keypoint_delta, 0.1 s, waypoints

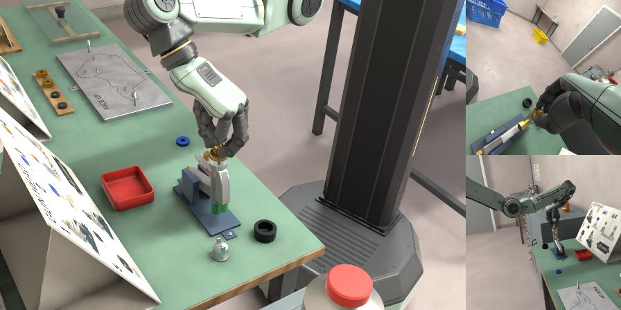R 3 558 785, 0 100 0, 88 0 -48, 14, tips 21 39 148, 31 72 150, 8 72 150, -13 52 68. Base. Camera 747, 3 60 80, 100 -5 0

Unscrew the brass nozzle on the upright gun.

R500500501495500508504500490t500495500i500506500m500506500r500499502 B501500500
